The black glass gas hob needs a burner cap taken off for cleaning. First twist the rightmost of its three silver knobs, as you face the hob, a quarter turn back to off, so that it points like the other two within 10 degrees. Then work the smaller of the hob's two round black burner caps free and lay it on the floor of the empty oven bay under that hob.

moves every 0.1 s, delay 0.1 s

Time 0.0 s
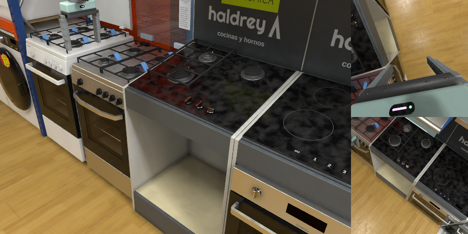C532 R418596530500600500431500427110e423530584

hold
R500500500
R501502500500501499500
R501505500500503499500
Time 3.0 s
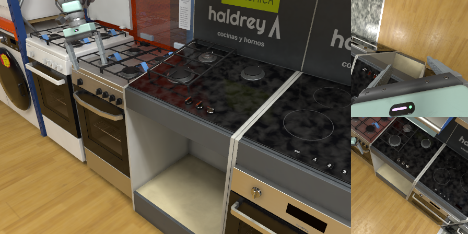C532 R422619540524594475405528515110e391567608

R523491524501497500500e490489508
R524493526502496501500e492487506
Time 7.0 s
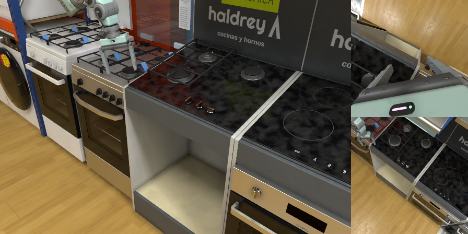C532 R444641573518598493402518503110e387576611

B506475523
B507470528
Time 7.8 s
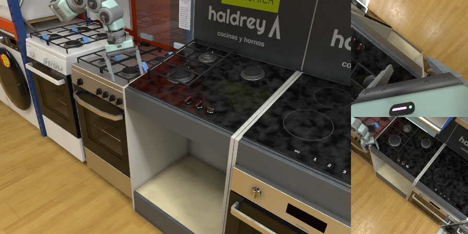C532 R454641556519598497403518482110e390576581

B516440557
B517438559
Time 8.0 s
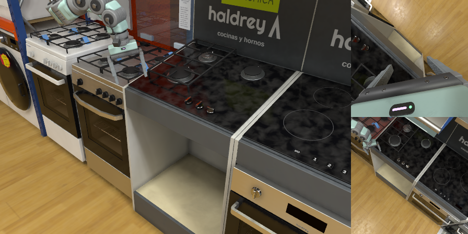C532 R459641551519598499405518474110e394576569

B518436561
B518433564
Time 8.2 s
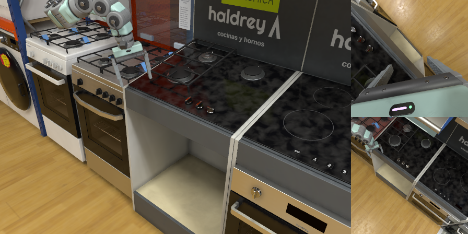C532 R465641545519598500408518465110e398576557

B519432565
B519431566
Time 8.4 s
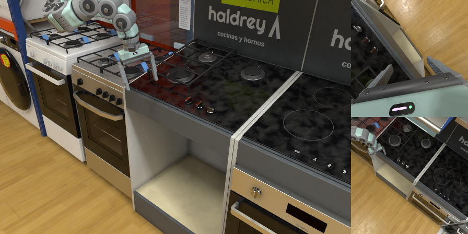C532 R472641539519598502412518456110e404576545

B519430567
B519430567
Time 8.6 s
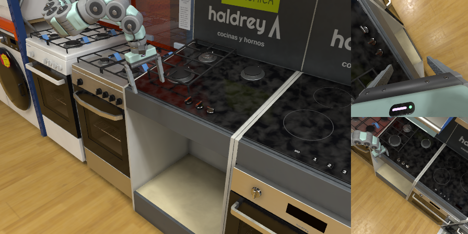C532 R481641533519598505419518445110e411576533

B520431566
B519431565
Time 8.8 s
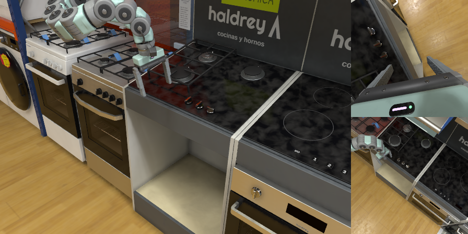C532 R490641529518598507425518437110e420576521

B518433564
B518435562
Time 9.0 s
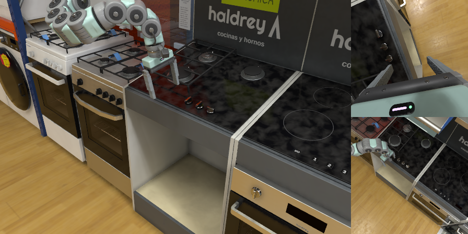C532 R496641526517598508429518431110e429576511

B518437560
B516439558
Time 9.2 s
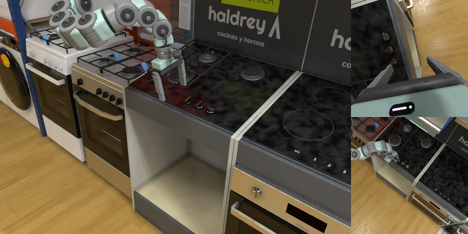C532 R506641523517598510438518424110e439576503

B515443555
B514447551
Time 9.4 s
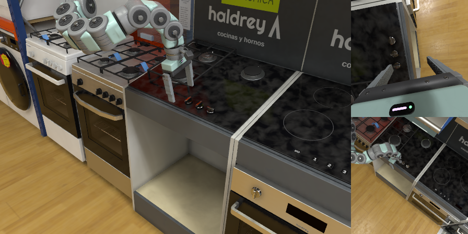C532 R513641522516598511444518419110e449576496

B513450547
B511454543
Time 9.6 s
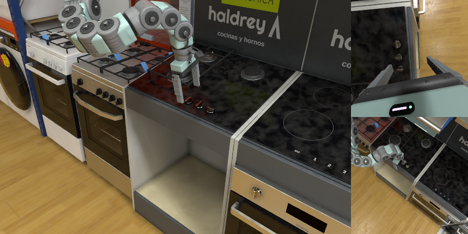C532 R519641521515598512450518415110e457576491

B510459539
B509465534
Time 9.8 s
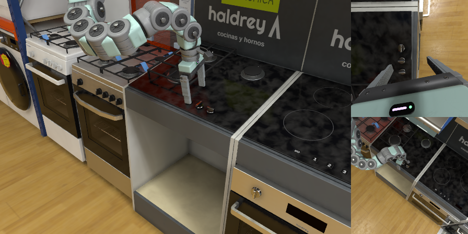C532 R523641521514598513454518413110e465576487

B508470529
B506475524
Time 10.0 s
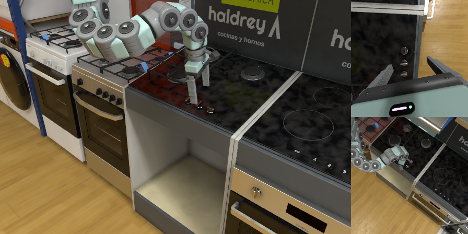C532 R528640522513598514459518411110e471576484

B504480519
B503486513
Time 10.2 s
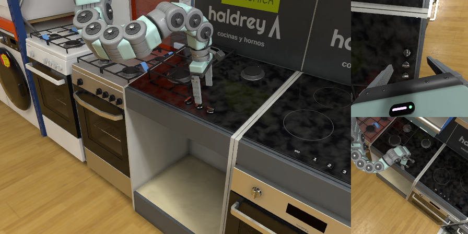C532 R530640522513598514461518410110e474576483

B502492507
hold
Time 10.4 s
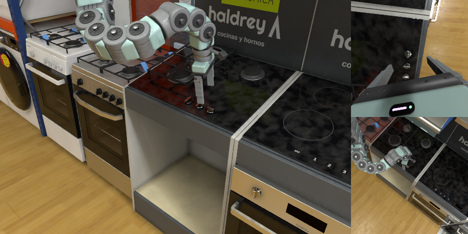C532 R531640522513598514462518409110e476576482

hold
hold
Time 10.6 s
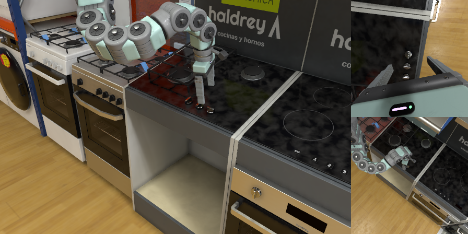C532 R531641522513598514462518409110e476576482

hold
R502505500500504501460
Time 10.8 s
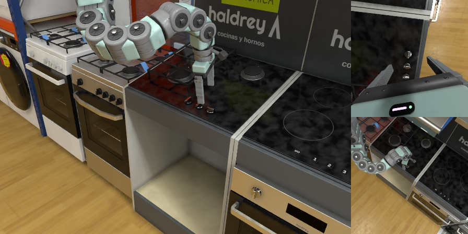C532 R531641522513598514462518409110e476576482

R504511501501509501460
R507517503502513502460
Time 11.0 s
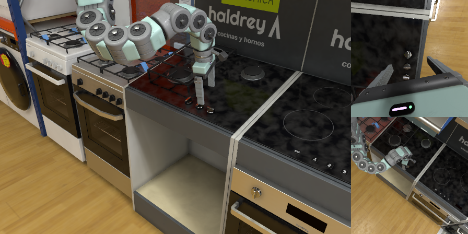C532 R532643522513598514456518412107e476577483

R508520503502515502460
R510521503502516502460
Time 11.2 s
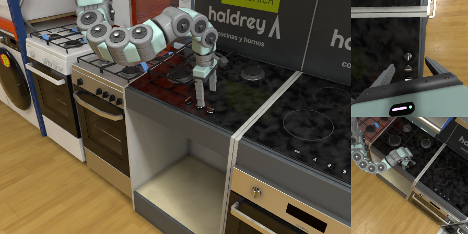C532 R534648523512598515444519419084e477580485

R509522502501516501460
R507520502501511500460
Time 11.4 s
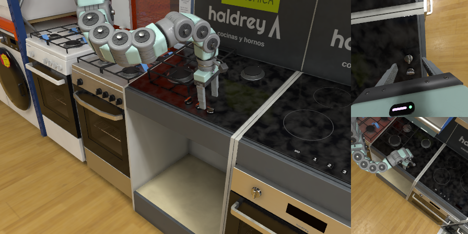C532 R536652523512598514437519425071e478583487

R504517503500505500460
R503514501500501499462
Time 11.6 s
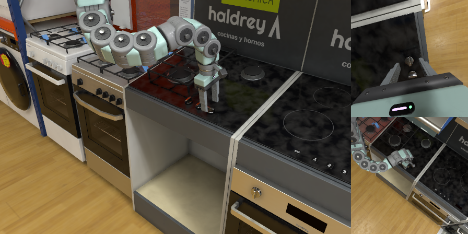C532 R536656523512598514434519427053e478585488

R503510502500500499500
R501506501
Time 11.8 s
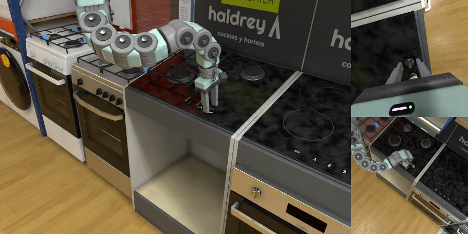C532 R537659524513598514434519427030e478587489

hold
hold
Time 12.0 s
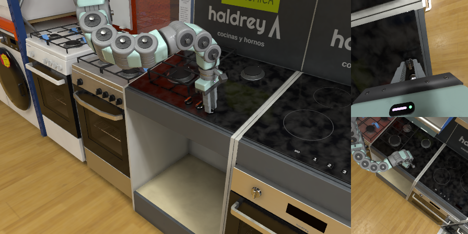C532 R537659524513598514434519427024e478587489

R500500499500500500476
hold
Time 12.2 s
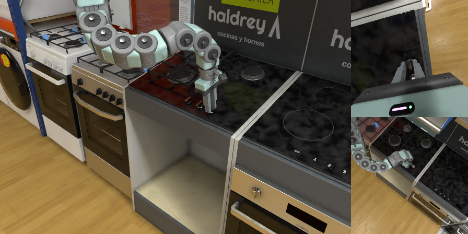C532 R537659524513598514434519427015e478587489

hold
R499500500
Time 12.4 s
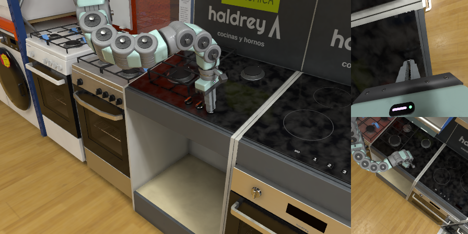C532 R537659524513598514434519427009e478587489

R499500500499498500500
R499500500499491499500
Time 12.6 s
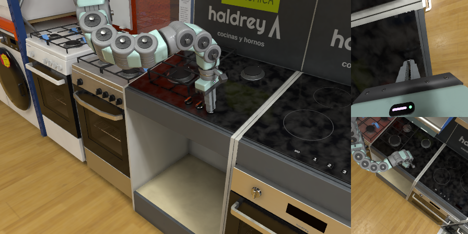C532 R537659524513598514435519427009e478587489

R499500500498482497500
R499500500496469495500
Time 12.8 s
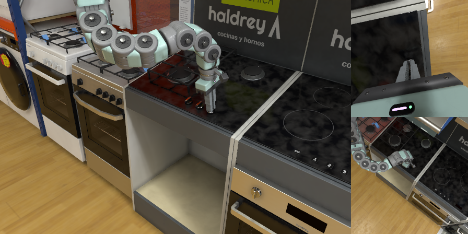C532 R537659524513598514444519419009e478586489

R499500500494457494500e501497499
R499500500493450493500
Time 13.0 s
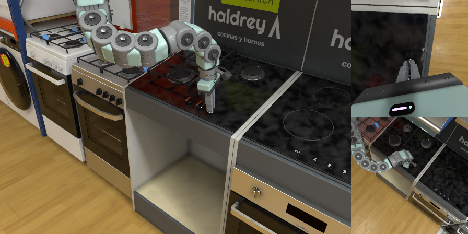C532 R537659524513598514472517406009e478586488

R499500500493447493500e500501501
R499500500493449493500
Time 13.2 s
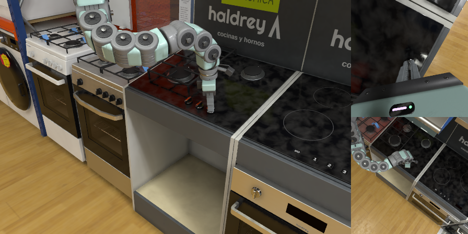C532 R537659524513598514510513401009e478585488

R499500500494453493500
R499500500495461494500e499501500
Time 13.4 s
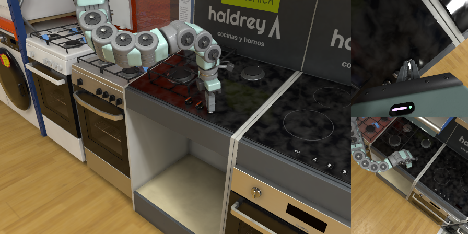C532 R537659524513598514550506414009e479585488

R499500500496470496500
R499500500497480497500
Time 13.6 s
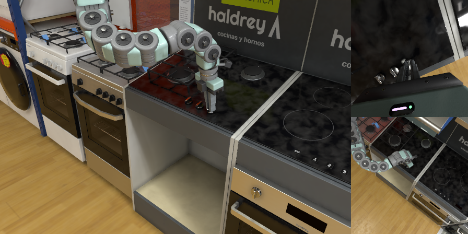C532 R537659524513598514566502425009e478585488

R499500500498487498515
R499500500499492499500
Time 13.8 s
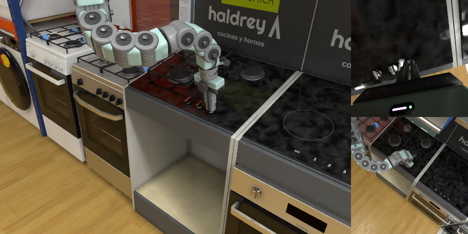C532 R537659524513598514571501429009e478585488

hold
R499500500500499500500
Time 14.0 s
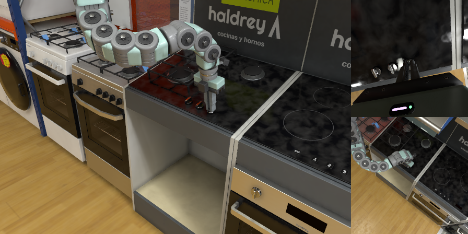C532 R537659524513598514573500432015e478585488

hold
hold
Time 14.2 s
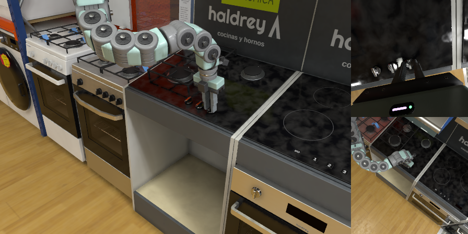C532 R537659524513598514573500432024e478585488

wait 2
R499490499500500500506
R499480498500499500525
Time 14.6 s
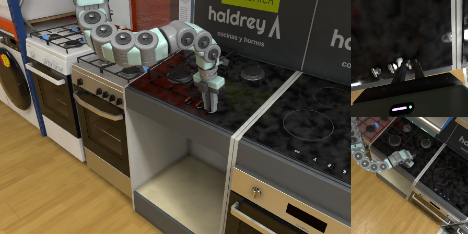C532 R537659524513598514573500432024e478584488

R503470503
R510467511500499501540
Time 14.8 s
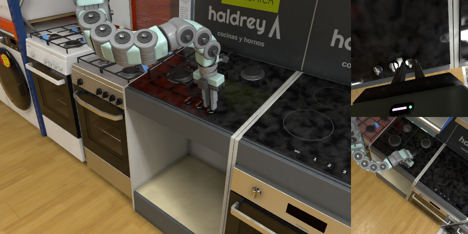C532 R537653524513598514574500433031e479581487

R523473525500500500534
R533483536500500500540
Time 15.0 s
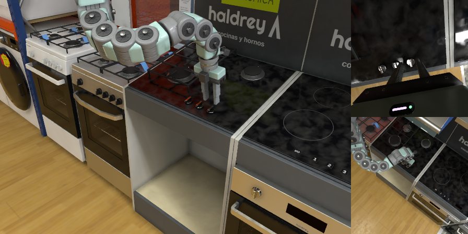C532 R539646527513598514574500433049e485579490

R536489543500500501537e541492538
R538488543500500500540
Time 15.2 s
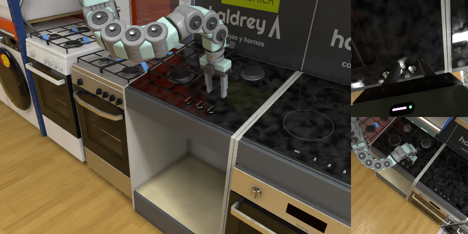C532 R546644535513598515574501433067e493578498

R538488542499500499537
R537489543499500499530
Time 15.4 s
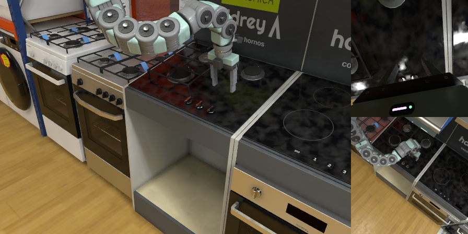C532 R556641546512598515574501433089e501576507

R538489542
R538488542
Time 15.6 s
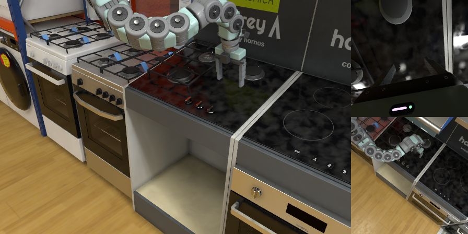C532 R562640553512598514574501433103e508574518

R538488542
R537489541
